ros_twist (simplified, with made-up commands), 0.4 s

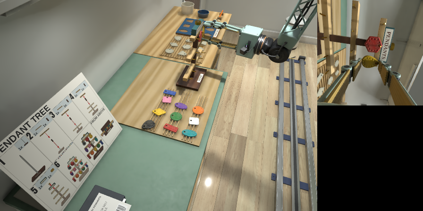R 888 -421 1113, 100 2 0, 0 1 100, 60. Base. Camera 479 644 1656, 40 -61 -68, -84 -55 0

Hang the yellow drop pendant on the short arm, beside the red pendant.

twist: {linear: {x: 0.001, y: 0.000, z: -0.001}, angular: {x: 0.00, y: 0.00, z: 0.00}}
gripper: {position: 0.075}
cmd_vel: {linear: {x: 0.000, y: 0.000}, angular: {z: 0.000}}
